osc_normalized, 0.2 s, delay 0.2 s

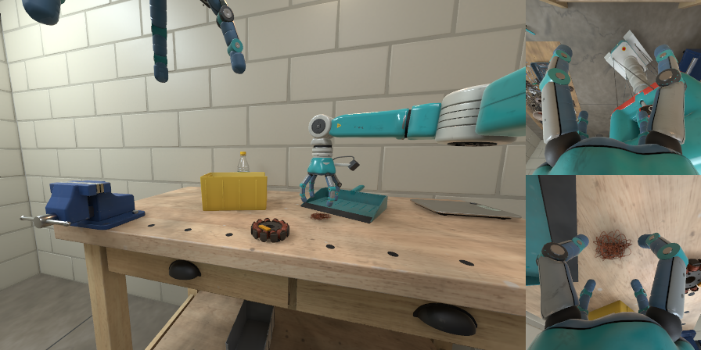R 520 -474 67, 1 0 -100, 34 94 1, 88, tips 0 -51 123, 50 0 123, 0 50 123, -51 0 123. L 350 -59 304, 0 0 -100, 0 -100 0, 126, tips 0 73 123, 73 0 123, 0 -73 123, -73 0 123. Camera 156 -48 202, 85 -51 -12, -52 -86 0

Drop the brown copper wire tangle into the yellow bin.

[-0.009, -0.014, -0.097, -0.002, 0.000, -0.181, -0.36, 0.000, 0.000, 0.000, 0.000, 0.000, 0.000, 0.000, 0.000, 0.000, 0.000, 0.000, 0.000, 0.000, 0.000, 0.000, 0.000, 0.000, 0.000, -1.00, 0.000, 0.000, 0.000, 0.000, 0.000, 0.000, 0.000, 0.000, 0.000, 0.000, 0.000, 0.000]
